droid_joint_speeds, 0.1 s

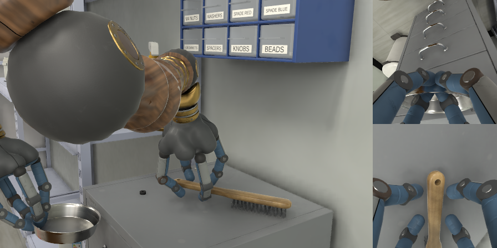R joints 25 34 -79 86 27 -73 63, 674 63 38, 28 20 -94, 95 -18 24, 54, tips 0 -37 179, 36 0 179, 0 37 179, -37 0 179. L joints -67 -45 19 126 4 -60 -17, 336 144 -6, 35 -21 -91, -26 91 -31, 4, tips 0 12 178, 10 0 179, -1 -11 179, -10 -1 179. Torso joints 513. Camera 253 -628 350, 48 85 -21, 87 -49 1

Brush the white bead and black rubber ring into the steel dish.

[-0.57, 0.37, 0.32, -0.56, 0.57, -0.46, -0.02, 0.72, 0.000, 0.000, 0.000, 0.000, 0.000, 0.000, 0.000, 0.000, 0.000, 0.000, 0.000, 0.000, 0.00, 0.00, 0.00, 0.00, 0.00, 0.00, 0.00, 1.00, 0.000, 0.000, 0.000, 0.000, 0.000, 0.000, 0.000, 0.000, 0.000, 0.000, 0.000, 0.000, 0.000]
